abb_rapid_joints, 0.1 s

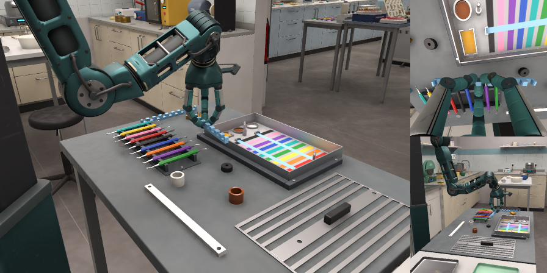R joints 48 10 107 33 -93 130, 376 -241 78, 0 0 -100, -98 -18 0, 9, tips 0 -12 152, 10 6 152, -13 8 153. Torso joints 819. Base. Camera -418 -412 402, 89 19 -42, 20 -98 -2
MoveAbsJ [48.4,9.5,107.3,33.5,-92.7,130.4], vmax, fine, tool0;
g_MoveTo 9.4;
Set_thumb [0.0,-11.6,152.4];
Set_index [10.4,6.0,151.7];
Set_middle [-13.3,7.7,152.9];
Set_torso [818.6];
Set_base [0.0,0.0,0.0];

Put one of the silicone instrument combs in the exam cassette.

MoveAbsJ [54.7,16.5,97.2,36.5,-94.5,122.5], vmax, fine, tool0;
g_MoveTo 0.0;
Set_thumb [0.0,-7.6,151.2];
Set_index [6.4,6.0,149.7];
Set_middle [-6.1,3.1,149.1];
